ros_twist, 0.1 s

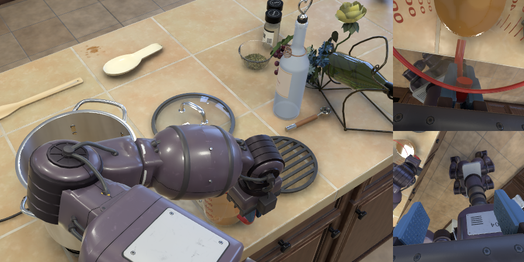R 451 84 538, 0 0 -100, 0 -100 0, 94. L 433 319 105, 3 3 -100, 71 -71 0, 10. Camera -112 314 921, 67 14 -73, 20 -98 -1

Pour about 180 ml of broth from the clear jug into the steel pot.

right_twist: {linear: {x: 0.000, y: 0.000, z: 0.000}, angular: {x: 0.00, y: 0.00, z: 0.00}}
right_gripper: {position: 0.094}
left_twist: {linear: {x: 0.000, y: 0.000, z: 0.000}, angular: {x: 0.00, y: 0.00, z: 0.00}}
left_gripper: {position: 0.000}
